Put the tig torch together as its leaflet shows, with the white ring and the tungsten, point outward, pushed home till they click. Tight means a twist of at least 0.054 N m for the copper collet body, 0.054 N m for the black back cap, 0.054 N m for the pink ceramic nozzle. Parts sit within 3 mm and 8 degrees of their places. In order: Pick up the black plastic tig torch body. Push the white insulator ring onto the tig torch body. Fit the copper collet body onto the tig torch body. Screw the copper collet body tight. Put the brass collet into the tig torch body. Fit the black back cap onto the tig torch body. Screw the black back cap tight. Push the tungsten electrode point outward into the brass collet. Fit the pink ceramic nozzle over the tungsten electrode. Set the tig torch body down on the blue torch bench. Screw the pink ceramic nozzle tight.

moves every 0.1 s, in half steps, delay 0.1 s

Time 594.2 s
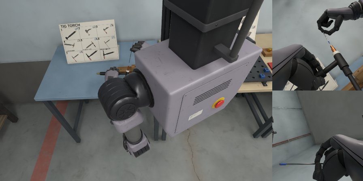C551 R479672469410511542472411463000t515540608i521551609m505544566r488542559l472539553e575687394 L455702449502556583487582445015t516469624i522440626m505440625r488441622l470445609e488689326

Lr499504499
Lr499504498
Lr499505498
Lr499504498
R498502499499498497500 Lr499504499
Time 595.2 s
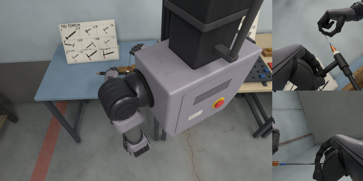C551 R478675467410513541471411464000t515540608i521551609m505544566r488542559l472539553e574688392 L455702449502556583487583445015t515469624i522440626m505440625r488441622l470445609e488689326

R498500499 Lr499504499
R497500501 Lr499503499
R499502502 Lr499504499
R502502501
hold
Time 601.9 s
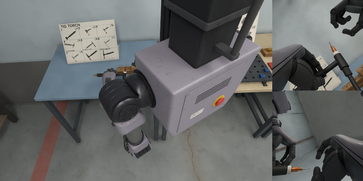C551 R480687452407513535473411462009t515530608i522563609m505544574r489540566l473538560e580689385 L449702445497556583491583444015t515469624i522440625m505440625r488441621l470445609e490689325

Lr499503499 B508493566
Lr499504499 B509493570
Lr499504499 B509493569
Lr499504499 B508493567
Lr499504498 B507494560
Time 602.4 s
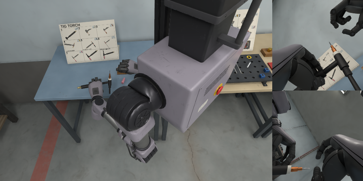C551 R455687441401513511484411457009t515530608i522563609m505544574r489540566l473538560e569689401 L426702426476556580505583444015t515469624i522440625m505440625r488441622l470445609e496689320

Lr499504498 B506495552
Lr499504499 B505496540
Lr499503499 B503497526
Lr499503499 B502499511
Lr499504499
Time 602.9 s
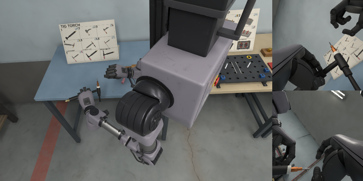C551 R439687429401513493492411455009t515530608i522563609m505544574r489540566l473538560e559689410 L414702410463556574515583446015t515469624i522440625m505440625r488441622l470445609e501689317

Lr499504499
Lr499504499
Lr499504498
Lr499504498
Lr499504499
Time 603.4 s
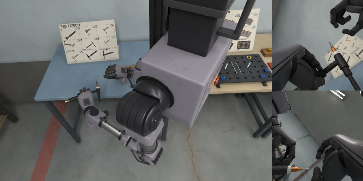C551 R439687429401513493492411455009t515530608i522563609m505544574r489540566l473538560e559689410 L414702410462556574515583446015t515469624i522440625m505440625r488441622l470445609e501689317

Lr499503499
Lt506462481r499503499
Lr499504499
Ri500501501 Lr499504499
Rt510504503i501508504m500500505r500500501 Lt505462481r499504499
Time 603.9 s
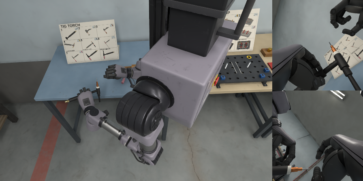C551 R439687429401513492492411455009t515530608i522563609m505544574r489540566l473538560e559689410 L414702410462556574515583446015t516469624i522440626m505440625r488441622l470445609e501689317

Rt533521501i503530510m500508529r501497513l500500504
Rt546539491i506563499m500548551r499521545l499505525
Rt538553475i507566486m500593533r495571550l493538544
Rt508556466i505543482m500595501r491602518l485575528
Rt493538474m500559480l484575502
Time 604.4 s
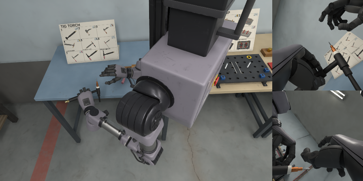C551 R439687429401513492492411455026t564565601i528623613m505589627r488560612l472544588e559689410 L414702410462556574515583446015t516469624i522440626m505440625r488441622l470445609e501689317

Ri501507492m500520486l490545484
Rt493506496m500510491r499510491l497514488
R498500499m500506494r499506494l499505495
R487496494502490497500l499504495 L501504510501504498500
R472492488504480493500m500502497 L500508522504508498500
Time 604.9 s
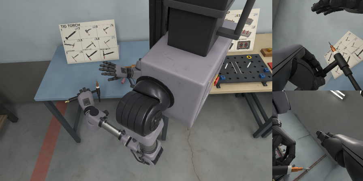C551 R439687429401513492492411455030t557603575i530642597m505653603r480642600l456619588e558689410 L414702410462556574515583446015t516469624i522440626m505440625r488441622l470445609e501689317

R459488485505472489500m500503497 L499508531507510497500
R454488482507468483500 L499508535508512496500
R450488481509464475500 L500510548513518492500
R448486485511462469500m500501498 L494506560520524492500
R448484492512464460500m500500499 L484490564527524492500
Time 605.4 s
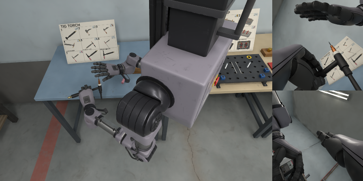C551 R429685423409527468493415447030t556604575i530643597m505654602r480645598l456622585e542687414 L415705419473552581513586450015t516469624i522440625m505440625r488441622l470445609e493689322

R452482497513468451500m500499500 L476476561533522490500
R459480504515476448500 L469464547532514492500
R467478510515482445500 L465458532530508494500
R474474514515488445500 L468464520524504497500
R479472517515494452500 L473472511516500498500
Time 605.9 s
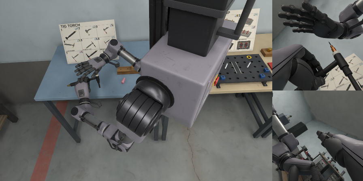C551 R418682423442566452474430434029t556604575i530643597m505653602r480645598l456622585e516677420 L409697434490527596513596474015t516469624i522440625m505440625r488441622l470445609e471684331

R486472517514498457500 L482480505511500498500r499504499
R490478515511502462500 L486484503509500497500r499504499
R495500511507504476500 L489490502506500499500r499504499
R498522506505502489500 L497496501r499504498
R500532500503500495500 Lr499505498
